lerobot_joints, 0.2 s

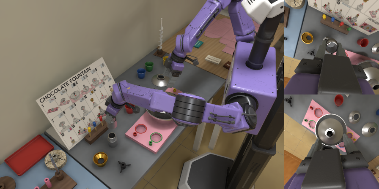R joints 156 10 53 115 -27 -55 58, 402 24 272, 25 14 -96, 48 -88 0, 73. L joints 138 37 28 96 -49 -53 43, 603 269 190, 35 -4 -94, -12 -99 0, 37. Torso joints 742. Base. Camera 208 963 1116, 23 -67 -71, -95 -33 0
{"right_j1.pos": 155.9, "right_j2.pos": 9.8, "right_j3.pos": 52.8, "right_j4.pos": 115.1, "right_j5.pos": -27.1, "right_j6.pos": -55.5, "right_j7.pos": 58.1, "right_grip.pos": 78, "left_j1.pos": 137.8, "left_j2.pos": 36.6, "left_j3.pos": 28.1, "left_j4.pos": 96.2, "left_j5.pos": -49.4, "left_j6.pos": -52.6, "left_j7.pos": 42.9, "left_grip.pos": 39, "t1.pos": 742.5, "forward.pos": 0.0, "left.pos": 0.0, "turn_left.pos": 0.0}

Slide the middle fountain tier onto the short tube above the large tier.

{"right_j1.pos": 158.2, "right_j2.pos": 19.8, "right_j3.pos": 49.8, "right_j4.pos": 119.9, "right_j5.pos": -25.0, "right_j6.pos": -62.2, "right_j7.pos": 54.6, "right_grip.pos": 78, "left_j1.pos": 146.0, "left_j2.pos": 34.4, "left_j3.pos": 29.2, "left_j4.pos": 106.5, "left_j5.pos": -48.3, "left_j6.pos": -54.4, "left_j7.pos": 50.3, "left_grip.pos": 0, "t1.pos": 741.9, "forward.pos": 0.0, "left.pos": 0.0, "turn_left.pos": 0.0}
